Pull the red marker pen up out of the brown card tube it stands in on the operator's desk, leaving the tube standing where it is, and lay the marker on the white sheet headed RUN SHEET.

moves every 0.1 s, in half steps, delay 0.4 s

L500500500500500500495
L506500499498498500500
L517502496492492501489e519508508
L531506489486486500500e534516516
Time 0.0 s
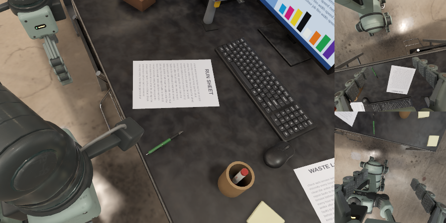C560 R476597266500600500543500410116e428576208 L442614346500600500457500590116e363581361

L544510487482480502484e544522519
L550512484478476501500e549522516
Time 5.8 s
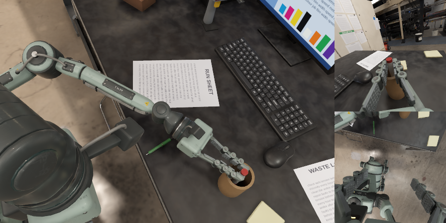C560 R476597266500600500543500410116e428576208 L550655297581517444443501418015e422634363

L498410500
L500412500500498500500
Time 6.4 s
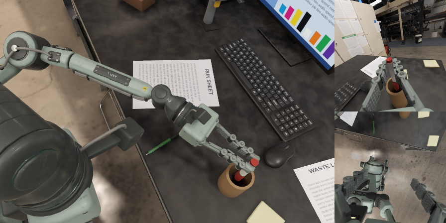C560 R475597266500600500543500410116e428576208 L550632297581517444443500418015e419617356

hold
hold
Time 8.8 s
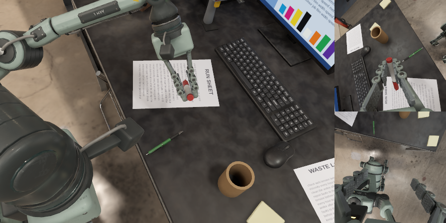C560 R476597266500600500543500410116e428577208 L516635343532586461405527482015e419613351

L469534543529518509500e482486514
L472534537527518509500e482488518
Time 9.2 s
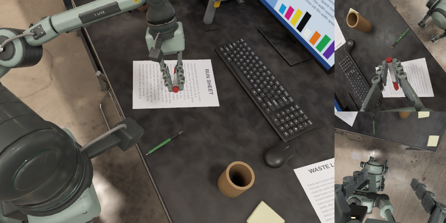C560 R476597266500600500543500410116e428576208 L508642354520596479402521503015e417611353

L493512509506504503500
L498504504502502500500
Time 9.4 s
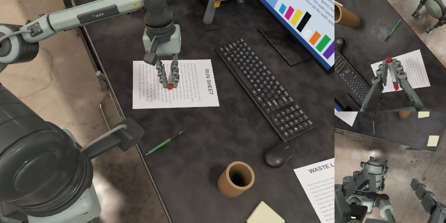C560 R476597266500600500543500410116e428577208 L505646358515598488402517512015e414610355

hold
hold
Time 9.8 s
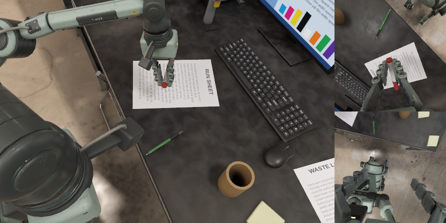C560 R476597266500600500543500410116e428577208 L503649361513599493402514517015e413610357

L495552524519512506500
L494566532523516507500e496512520
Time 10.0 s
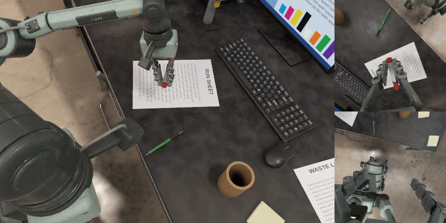C560 R476597266500600500543500410116e428576208 L503649361513599494402514517015e413610358

L495576530523516509500e498518522
L495582524521512508500e501524522
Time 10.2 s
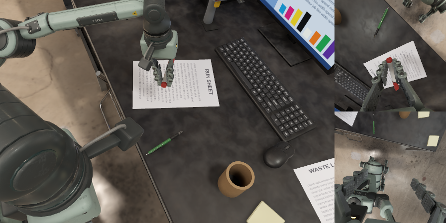C560 R475597266500600500543500410116e428576208 L503651362511599496403512519015e413610357

L496576516514508504500e499526528
L497564508
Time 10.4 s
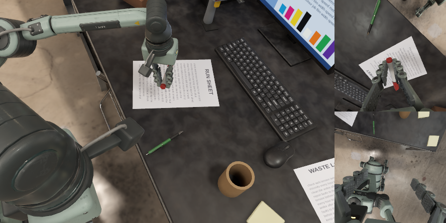C560 R475597266500600500543500410116e428577208 L502659366508599506404506527015e413611360

L500546504
L500530502
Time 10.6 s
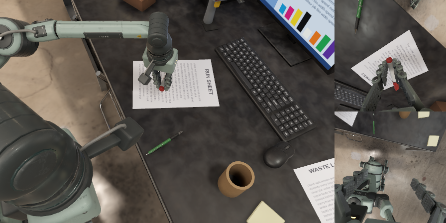C560 R476597266500600500543500410116e428576208 L502668369505599514405501532015e413614362

L500514500
hold
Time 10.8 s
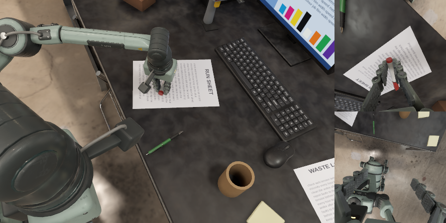C560 R476597266500600500543500410116e428576208 L501676370506599516406500534015e413616365

hold
L500500500
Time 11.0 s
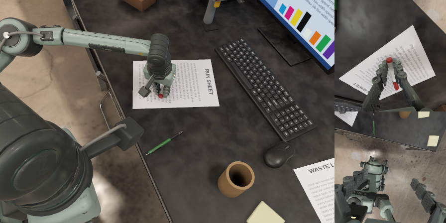C560 R476597266500600500543500410116e428576208 L501680370506599516406500533015e413618366

hold
L500500500500500500520
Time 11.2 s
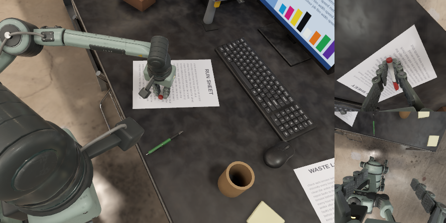C560 R476597266500600500543500410116e428576208 L501680370506599516406500533015e413618366

hold
hold
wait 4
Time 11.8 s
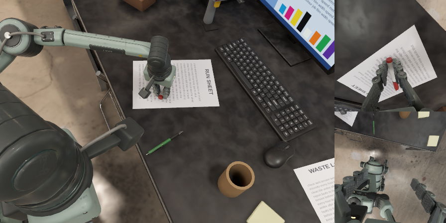C560 R476597266500600500543500410116e428576208 L501680370506599516406500533015e413618366

hold
L500490500
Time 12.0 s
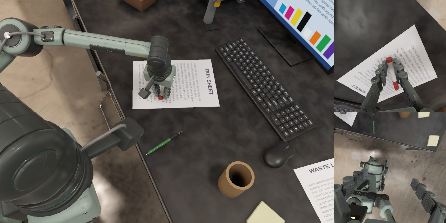C560 R476597266500600500543500410116e428576208 L501680370506599516406500533028e413618366

L498472500
L492450497500500500520
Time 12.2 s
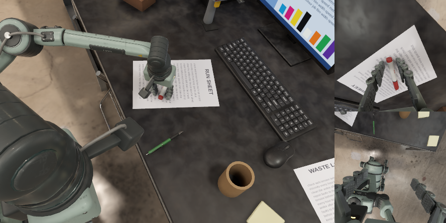C560 R476597266500600500543500410116e428576208 L501680370506599516406500533035e413618366

L483428494
L467416488500500500540
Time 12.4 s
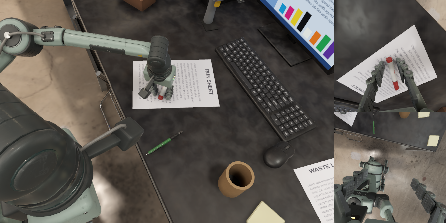C560 R476597266500600500543500410116e428576208 L501680370506599516406500533035e413618366

L452416482
L440424479500500502540e449448508
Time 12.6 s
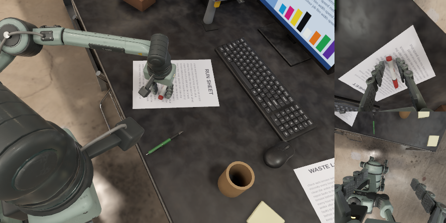C560 R476597266500600500543500410116e428576208 L501676370506599516406500533035e412616365

L434434478500498502540e443450510
L440450479498498500540e448462512
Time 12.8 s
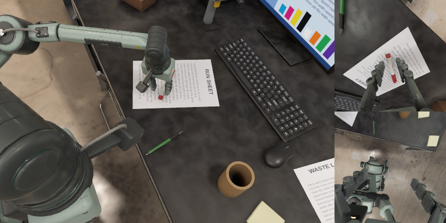C560 R476597266500600500543500410116e428576208 L499667369506599516406500533035e409611366

L454468483498500502540
L471482491500500502540
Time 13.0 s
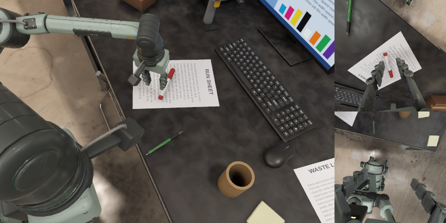C560 R476597266500600500543500410116e428576208 L493658367506599516406500534044e403605367

L488494497
hold
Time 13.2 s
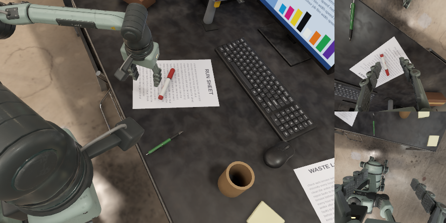C560 R475597266500600500543500410116e428576208 L485651365506599516406501533069e397601368

L500502500
hold
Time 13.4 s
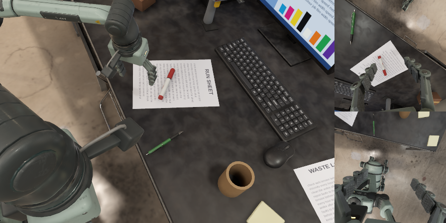C560 R475597266500600500543500410116e428576208 L481648363506599516406501533092e394599369

hold
hold
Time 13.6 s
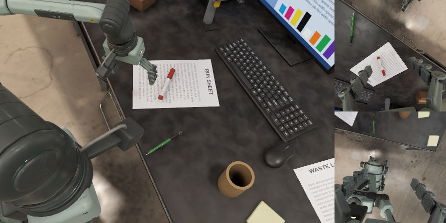C560 R475597266500600500543500410116e428576208 L480647363506599516406501533116e394599369

hold
hold
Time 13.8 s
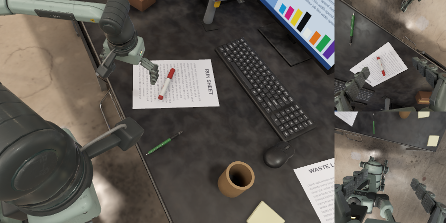C560 R476597266500600500543500410116e428576208 L480647363506599516406500533116e394599369

hold
hold
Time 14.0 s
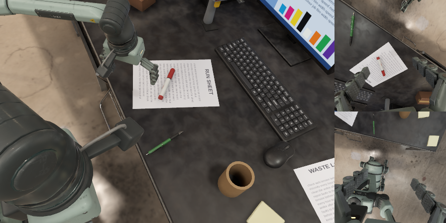C560 R476597266500600500543500410116e428576208 L480648363506599516406500533116e394599369

hold
hold
